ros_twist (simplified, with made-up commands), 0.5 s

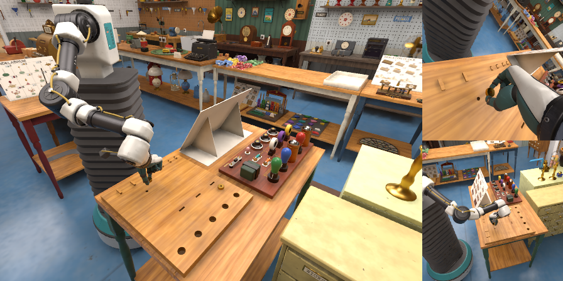R 306 -505 50, 0 0 -100, 8 100 0, 9, tips 15 29 124, 16 63 125, 7 44 64, -10 41 57, -22 41 52. Base. Camera 524 -1133 597, 2 86 -51, 100 -2 1

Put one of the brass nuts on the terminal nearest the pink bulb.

twist: {linear: {x: -0.002, y: -0.007, z: 0.000}, angular: {x: 0.00, y: 0.00, z: -0.01}}
gripper: {position: 0.000}
thumb: {thumb_x: 0.000, thumb_y: 0.000, thumb_z: 0.000}
index: {index_x: 0.000, index_y: 0.000, index_z: 0.000}
middle: {middle_x: 0.000, middle_y: 0.002, middle_z: -0.002}
ring: {ring_x: -0.001, ring_y: 0.005, ring_z: -0.003}
little: {little_x: -0.001, little_y: 0.002, little_z: -0.001}
cmd_vel: {linear: {x: 0.000, y: 0.000}, angular: {z: 0.000}}
